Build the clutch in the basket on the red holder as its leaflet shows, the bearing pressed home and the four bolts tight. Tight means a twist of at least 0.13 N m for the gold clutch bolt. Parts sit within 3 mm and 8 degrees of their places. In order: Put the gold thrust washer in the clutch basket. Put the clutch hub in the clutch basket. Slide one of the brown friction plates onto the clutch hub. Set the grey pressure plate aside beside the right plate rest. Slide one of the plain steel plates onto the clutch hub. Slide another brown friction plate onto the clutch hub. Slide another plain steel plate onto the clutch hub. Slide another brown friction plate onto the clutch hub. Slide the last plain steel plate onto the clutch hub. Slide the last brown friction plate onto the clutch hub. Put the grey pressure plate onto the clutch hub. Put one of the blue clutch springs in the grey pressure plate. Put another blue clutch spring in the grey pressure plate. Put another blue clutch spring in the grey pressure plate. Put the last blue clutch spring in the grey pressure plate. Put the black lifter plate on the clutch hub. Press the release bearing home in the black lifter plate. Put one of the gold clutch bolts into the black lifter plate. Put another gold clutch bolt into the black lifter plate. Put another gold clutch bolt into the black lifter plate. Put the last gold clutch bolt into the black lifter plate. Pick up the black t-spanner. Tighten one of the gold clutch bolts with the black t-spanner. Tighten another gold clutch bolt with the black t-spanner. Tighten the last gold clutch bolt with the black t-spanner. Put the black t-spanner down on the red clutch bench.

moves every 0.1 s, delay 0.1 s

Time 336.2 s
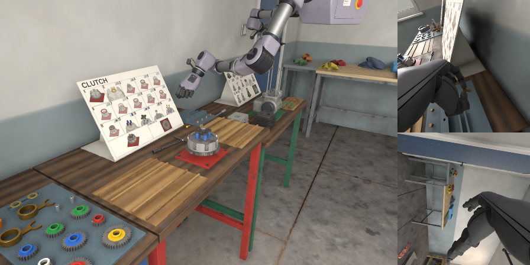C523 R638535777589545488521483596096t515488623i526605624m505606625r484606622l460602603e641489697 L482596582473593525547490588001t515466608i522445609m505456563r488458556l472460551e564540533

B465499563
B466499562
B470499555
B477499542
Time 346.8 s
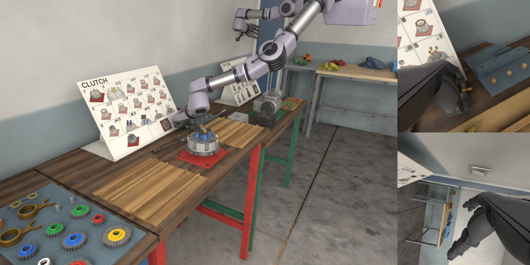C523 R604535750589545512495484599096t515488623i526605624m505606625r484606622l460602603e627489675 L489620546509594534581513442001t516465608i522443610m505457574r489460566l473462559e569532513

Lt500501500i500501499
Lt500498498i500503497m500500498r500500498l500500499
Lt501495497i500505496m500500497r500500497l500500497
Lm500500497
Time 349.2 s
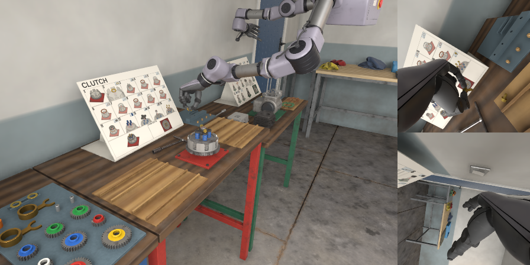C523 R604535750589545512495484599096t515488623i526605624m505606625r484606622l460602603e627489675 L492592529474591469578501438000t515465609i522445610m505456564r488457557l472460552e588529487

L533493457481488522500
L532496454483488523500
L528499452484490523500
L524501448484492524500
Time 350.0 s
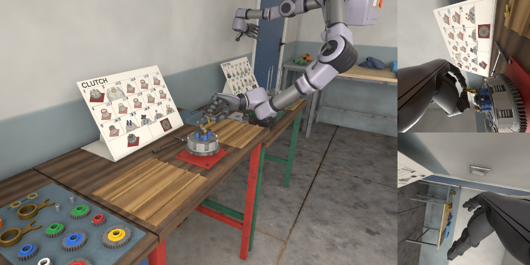C523 R604535750589545512495484599096t515488623i526605624m505606625r484606622l460602603e627489675 L511587488442534426581531451000t515465609i522445610m505455562r488457556l472460551e611526476

L500503481493500508500
L500502492
L500501498499499500500
L500500500
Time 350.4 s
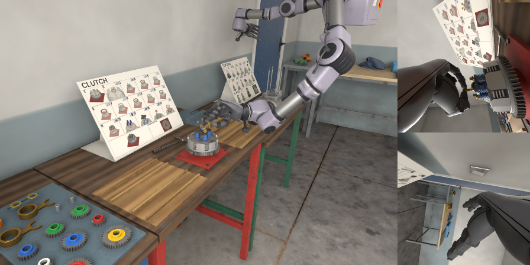C523 R604535750589545512495484599096t515488623i526605624m505606625r484606622l460602603e627489675 L511588481439521424578535448001t515465609i522445610m505455562r488457556l472460551e611528478

hold
hold
L500501499
L499502499501500500500
L499503500
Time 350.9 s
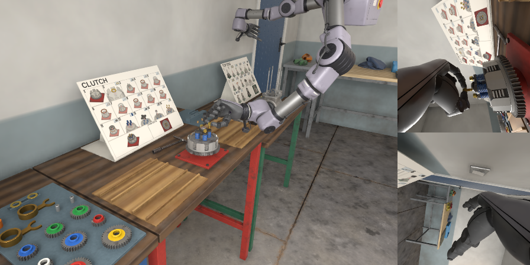C523 R604535750589545512495484599096t515488623i526605624m505606625r484606622l460602603e627489675 L511588481440521423578534448001t515465609i522445610m505455562r488457556l472460551e611529478

L499504500
L500505500
L500505500
L500505501
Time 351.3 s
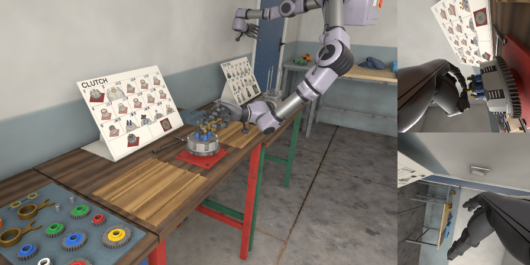C523 R604535750589545512495484599096t515488623i526605624m505606625r484606622l460602603e627489675 L511589481440522423578535448001t515465609i522445610m505455562r488457556l472460551e611530479

L500505500
L500504500
hold
hold
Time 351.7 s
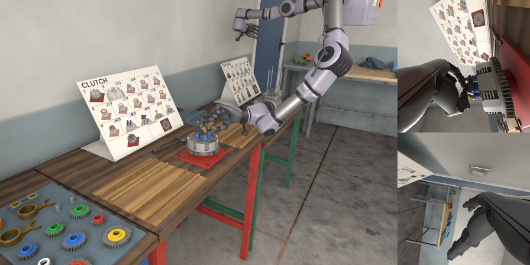C523 R604535750589545512495484599096t515488623i526605624m505606625r484606622l460602603e627489675 L511592481440522423578535448001t515465609i522445610m505455562r488457556l472460551e611531481

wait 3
L499499501
hold
L500500500
hold
hold
L499500501t503492495i500506497
hold
hold
Lt502492496
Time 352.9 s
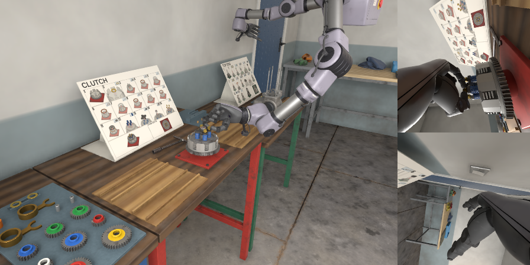C523 R604535750589545512495484599096t515488623i526605624m505606625r484606622l460602603e627489675 L511592481440522423578535448002t515466609i522445610m505455562r488457556l472460551e611531481

Lt501496498i500502499
Lt501500500i500499500
Lt500501500
Lt500501500i500498500
Lt500501500
Lt500502500i500497500
Lt501506500i501493500m500501502r500501501l500501501
Li501492500m500501505r500501505l500501504
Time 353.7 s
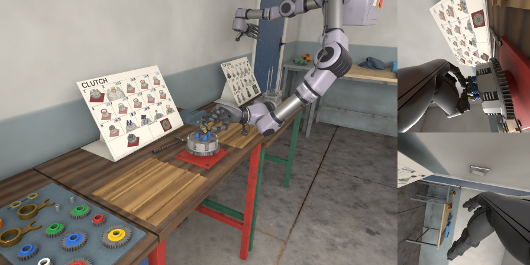C523 R604535750589545512495484599096t515488623i526605624m505606625r484606622l460602603e627489675 L511592481440522423578535448005t515468609i522443610m505455563r488457556l472460551e611531481

Lt500502499m500500506r500503506l500501504
Lt500498499i500499500m500500506r500502507l500501505
Lm500500506r500501505l500501504
Lt500498500m500501505l500501504
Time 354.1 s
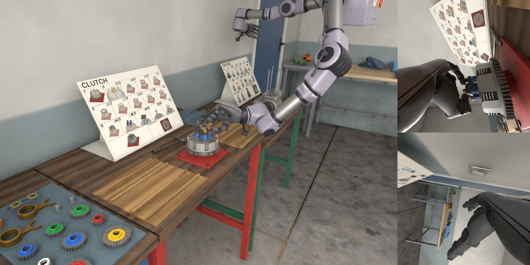C523 R604535750589545512495484599096t515488623i526605624m505606625r484606622l460602603e627489675 L511592481440522423578535448010t516471608i522436609m505456570r489460564l473462556e611531481

hold
Lr500500501
Lm500500501
hold
Li500501500
L500500499
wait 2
L503494503
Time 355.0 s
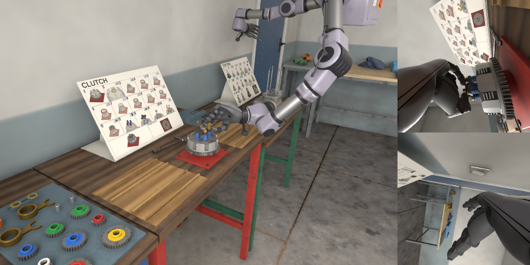C523 R604535750589545512495484599096t515488623i526605624m505606625r484606622l460602603e627489675 L511592481440522423578535448008t516470608i522438609m505456574r489460566l473462559e611531481

L504486506i500500501
L504480510502499499500
L502479513505496496500
L499485518510492491500i500500499
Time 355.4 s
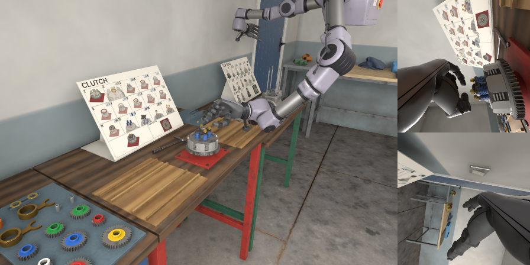C523 R604535750589545512495484599096t515488623i526605624m505606625r484606622l460602603e627489675 L512586484440523423579535449008t516470608i522438610m505456574r489460566l473462559e612528478

L494493522515488488500
L491496524518486487500
L491497524518486486500
L492497523519487487500
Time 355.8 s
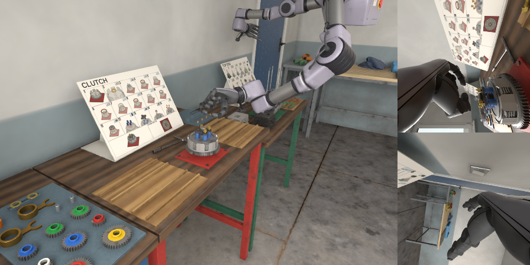C523 R604535750589545512495484599096t515488623i526605624m505606625r484606622l460602603e627490675 L511583492458547422591530469008t516470608i522438609m505456574r489460566l473462559e609528478

L492497523520486488500
L492497522520486489500
L492498521520487490500
L493498518517489491500
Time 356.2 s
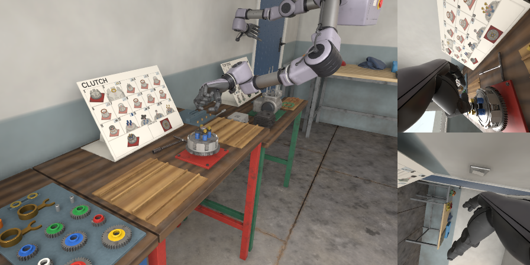C523 R604535750589545512495484598096t515488623i526605624m505606625r484606622l460602603e627489675 L508583502484574435598517495008t516470608i522438609m505456574r489460566l473462559e601530482

L495498513513491493500
L498499507508495497500
hold
L500500500500500500500
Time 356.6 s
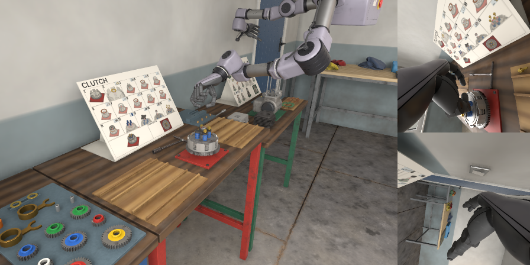C523 R603535750589545512495484599096t515488623i526605624m505606625r484606622l460602603e627489675 L507583509499586450599507510008t516470608i522438609m505456574r489460566l473462559e594529484

hold
hold
hold
B496503496
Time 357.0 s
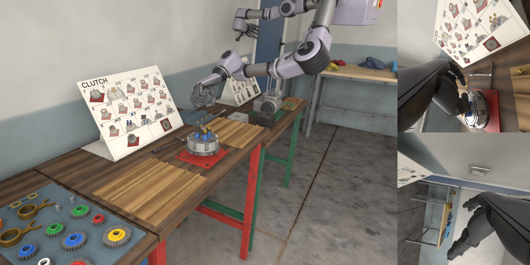C523 R604535750589545512495484599096t515488623i526605624m505606625r484606622l460602603e627489675 L507583509499586450599507511008t516470608i522438609m505456574r489460566l473462559e594529484

B489508489
B481513481
B474519474
B467524468
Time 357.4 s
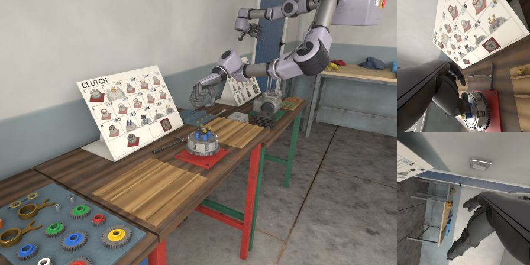C523 R610535747589545509498484599096t515488623i526605624m505606625r484606622l460602603e631489671 L506583509498586450599507507008t516470608i522438609m505456574r489460566l473462559e593529481

L500500499 B461529461
B456532456
B452535452
B448539448
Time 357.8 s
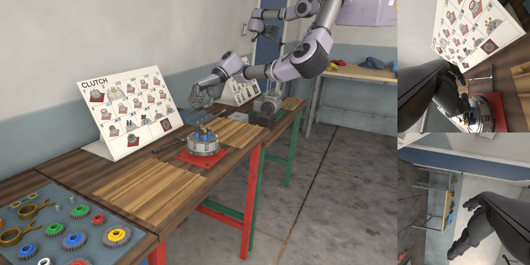C523 R634535732589545499509484598096t515488623i526605624m505606625r484606622l460602603e646489655 L504583507492586450600507496008t516470608i522438609m505456574r489460566l473462559e587529470

B447541446
B445542444
B446541445
B445541444
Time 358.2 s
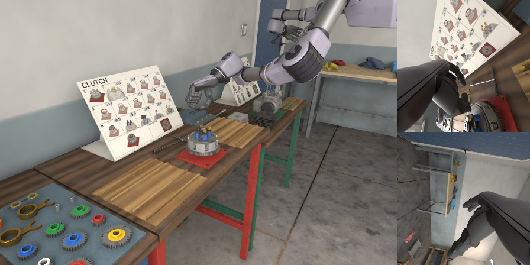C523 R664535707588545485525484596096t515488623i526605624m505606625r484606622l460602603e664489628 L500583506484586452598507480008t516470608i522438609m505456574r489460566l473462559e576529456

B448540447
B450538449
B456533455
B460530459
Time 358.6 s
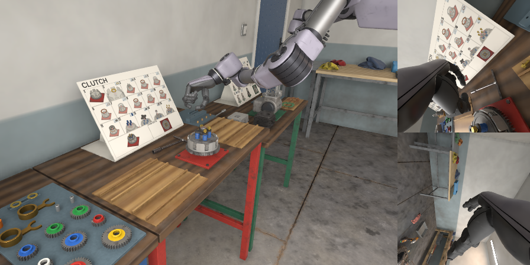C523 R690536677585545471540484590096t515488623i526605624m505606625r484606622l460602603e678489600 L496583505477586455593507465008t516470608i522438609m505456574r489460566l473462559e563529444

B465525465
B471521471
B479515479
B487509487
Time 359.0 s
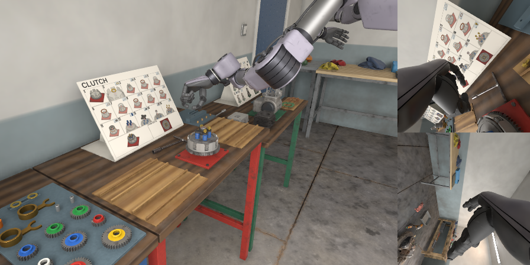C523 R705535655581545462549484585096t515488623i526605624m505606625r484606622l460602603e684489579 L493583505472586458589507455008t516470608i522438609m505456574r489460566l473462559e553529437

B494504494
hold
hold
hold
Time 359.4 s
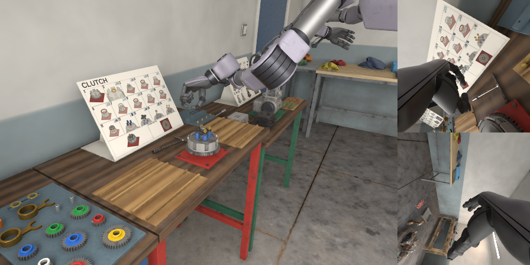C523 R708535650580545460551484584096t515488623i526605624m505606625r484606622l460602603e685489575 L492583505471586459588507453008t516470608i522438609m505456574r489460566l473462559e550529435

hold
L501505506504496495500
L503511512508492489500
L504516518511489485500
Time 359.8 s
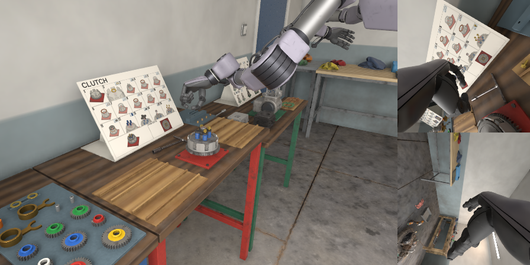C523 R708535650580545460551484584096t515488623i526605624m505606625r484606622l460602603e685489575 L493584506474588460589506455008t516470608i522438609m505456574r489460566l473462559e550529436

L505519520514487483500
L505521521516486483500
L505521521517486483500
L506522521518486484500
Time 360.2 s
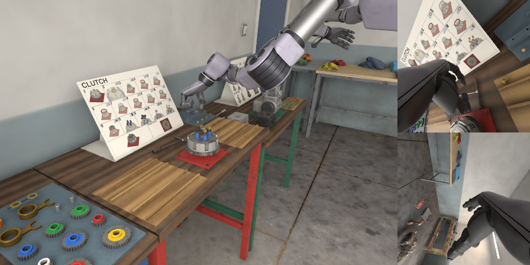C523 R708535650580545460551484584096t515488623i526605624m505606625r484606622l460602603e685489575 L496592515503597477595491472008t516470608i522438609m505456574r489460566l473462559e549531443

L506522520519485485500
L506525519519486485500
L505528518518487487500
L504527512512491492500
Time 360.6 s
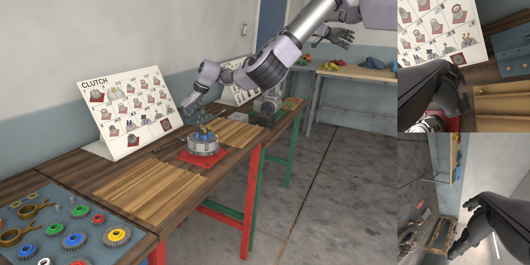C523 R708535650580545460551484584096t515488623i526605624m505606625r484606622l460602603e685489575 L499602525528596506595473487008t516470608i522438609m505456574r489460566l473462559e549533447

L503523505506496497500
L501514502
L500505500501500500500
L499500500500500500500
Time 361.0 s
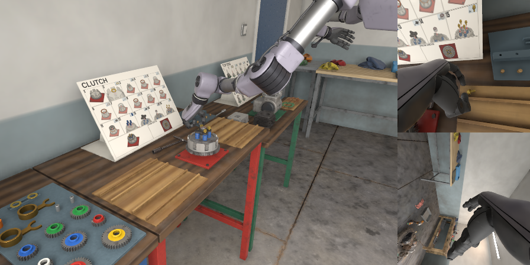C523 R708535650580545460551484584096t515488623i526605624m505606625r484606622l460602603e685489575 L501612529534592520594467492008t516470608i522438609m505456574r489460566l473462559e553537451

hold
hold
L502507501
L503514502500499500500
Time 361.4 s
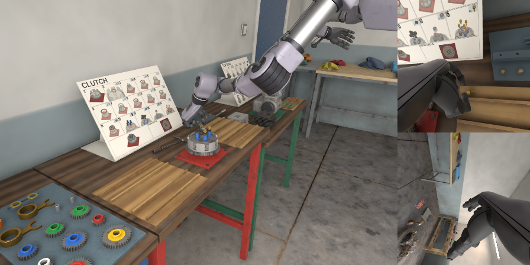C523 R708535650580545460551484584096t515488623i526605624m505606625r484606622l460602603e685489575 L501612529534592520594467492008t516470608i522438609m505456574r489460566l473462559e553537451

L504515502
L502512502
L501508501
L500505500
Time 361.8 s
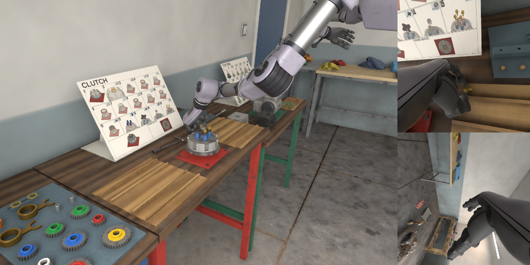C523 R708535650580545460551484584096t515488623i526605624m505606625r484606622l460602603e685489575 L502617530534592520594467493008t516470608i522438609m505456574r489460566l473462559e556540455

L500502500500500501500
Li500499501
hold
Lt500498500i500500501
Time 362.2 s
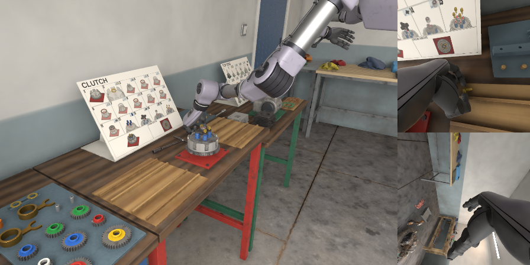C523 R708535650580545460551484584096t515488623i526605624m505606625r484606622l460602603e685489575 L502618530533592521594468493008t515470608i522438609m505456574r489460566l473462559e557541455

Lt500495500i500504500
hold
Lt500496500i500504500
Li500504500
Lt500498501i500504501
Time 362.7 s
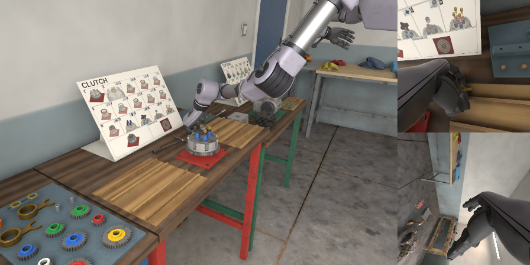C523 R708535650580545460551484584096t515488623i526605624m505606625r484606622l460602603e685490575 L502618530533592521594467493001t516466608i522443609m505456574r489460566l473462559e557541455

Lt500502500i500501500
Lt500499499i500502498m500500499r500500499l500500499
Lt501496497i500504496m500500497r500500497l500500497
Lt500494498i499505497
